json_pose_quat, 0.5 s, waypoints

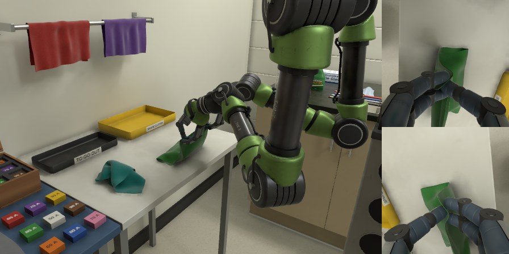R 495 -171 105, 41 0 -91, -90 16 -40, 0, tips 0 -6 143, 12 7 145, -12 6 145. L 492 -13 101, 41 0 -91, 91 7 41, 0, tips 0 2 140, 12 -3 144, -12 -1 143. Base. Camera -88 822 549, 52 -77 -37, -83 -56 2
{"right": {"position": [0.495, -0.171, 0.105], "rotation": [0.158, -0.634, 0.745, -0.135], "gripper": 0.000, "thumb": [0.000, -0.006, 0.143], "index": [0.012, 0.007, 0.145], "middle": [-0.012, 0.006, 0.145]}, "left": {"position": [0.492, -0.013, 0.101], "rotation": [0.152, 0.668, 0.714, 0.142], "gripper": 0.000, "thumb": [0.000, 0.002, 0.140], "index": [0.012, -0.003, 0.144], "middle": [-0.012, -0.001, 0.143]}, "base": [0.000, 0.000, 0.000]}

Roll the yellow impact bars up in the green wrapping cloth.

{"right": {"position": [0.533, -0.173, 0.132], "rotation": [0.099, -0.643, 0.754, -0.087], "thumb": [0.000, -0.003, 0.142], "index": [0.012, 0.005, 0.144], "middle": [-0.012, 0.004, 0.145]}, "left": {"position": [0.529, -0.014, 0.127], "rotation": [0.096, 0.677, 0.724, 0.090], "thumb": [0.000, -0.015, 0.129], "index": [0.012, 0.013, 0.135], "middle": [-0.012, 0.012, 0.135]}}
